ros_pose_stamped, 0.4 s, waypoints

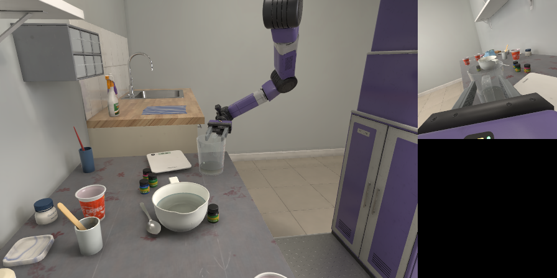R 535 -104 123, 35 92 -17, 94 -35 0, 60. Camera 686 921 457, -12 -94 -31, -99 12 -1
pose: {position: {x: 0.5348, y: -0.1036, z: 0.1228}, orientation: {x: -0.630, y: -0.436, z: -0.528, w: 0.366}}
gripper: {position: 0.0601}

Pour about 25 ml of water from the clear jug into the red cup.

pose: {position: {x: 0.5341, y: -0.1040, z: 0.1229}, orientation: {x: -0.630, y: -0.437, z: -0.527, w: 0.366}}
gripper: {position: 0.0000}
